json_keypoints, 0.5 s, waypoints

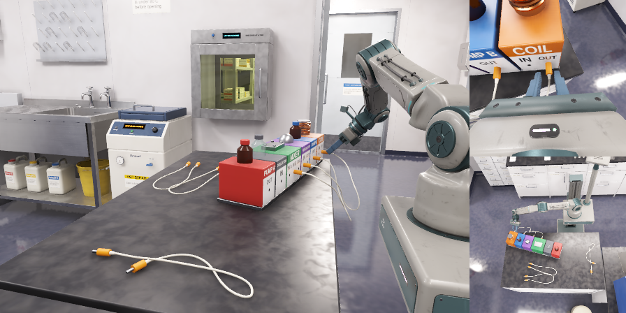R 271 -683 912, 66 -18 -73, -26 -97 0, 26. Base. Camera 318 668 1203, 24 -94 -24, -97 -25 1
{"arm": {"points": [191.4, -661.4, 999.5, 276.9, -660.4, 912.2, 265.0, -704.9, 912.2]}, "base": [0.0, 0.0, 0.000]}

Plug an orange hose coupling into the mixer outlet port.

{"arm": {"points": [196.6, -567.0, 1052.6, 279.7, -562.3, 963.1, 269.9, -607.4, 963.5]}, "base": [0.2, 0.0, 0.001]}
